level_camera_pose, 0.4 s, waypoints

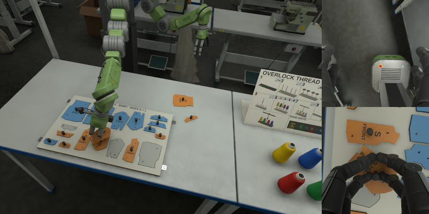R -249 748 499, -30 95 1, 4 0 100, 0, tips 18 -5 146, 18 8 146, -18 12 146, -18 -12 146. L 336 741 1224, 15 98 -10, -53 0 -84, 126, tips 18 74 147, 18 -74 147, -18 -74 147, -18 74 147. Base. Camera 826, 4 75 66, 100 -6 0
R438687375470595501504500600000t500500500i500500500m500500500r500500500 L584685556515598490447500416126t500500500i500500500m500500500r500500500 B500500500

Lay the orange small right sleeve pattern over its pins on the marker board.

R453690364473595484453501588000t500502499i500496498m500496498r500505498
